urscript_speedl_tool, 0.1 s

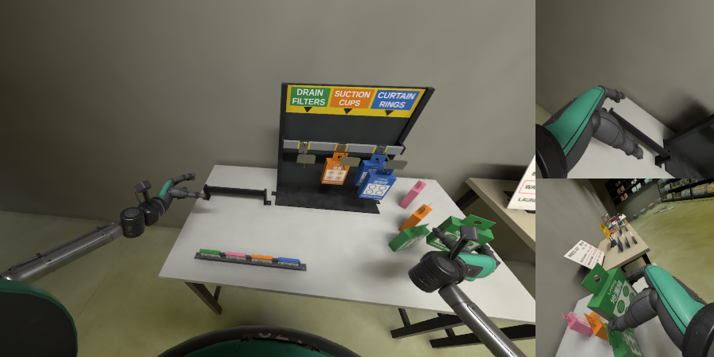R 521 457 237, 48 39 79, 86 1 -52, 83, tips 15 -3 125, 22 98 127, 6 92 126, -9 40 59, -21 40 53. L -258 464 450, 76 38 52, 57 -1 -82, 96, tips 15 12 123, 24 -105 125, 6 -107 125, -10 -40 66, -21 -39 59. Base. Head 6 43. Camera 653, 0 69 73, 100 0 0

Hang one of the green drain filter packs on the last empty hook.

speedl(in_tool([0.006, -0.220, -0.079, 0.25, -0.02, -0.11]), a=5) # right
rq_move(73) # right
set_thumb([0.000, 0.000, 0.000]) # right
set_index([0.000, 0.000, 0.000]) # right
set_middle([0.000, 0.000, 0.000]) # right
set_ring([0.000, 0.000, 0.000]) # right
set_little([0.000, 0.000, 0.000]) # right
speedl(in_tool([0.000, 0.000, 0.000, 0.00, 0.00, 0.00]), a=5) # left
rq_move(0) # left
set_thumb([0.000, 0.000, 0.000]) # left
set_index([0.000, 0.000, 0.000]) # left
set_middle([0.000, 0.000, 0.000]) # left
set_ring([0.000, 0.000, 0.000]) # left
set_little([0.000, 0.000, 0.000]) # left
set_base([0.000, 0.000, 0.00])
set_head([0.00, 0.00])
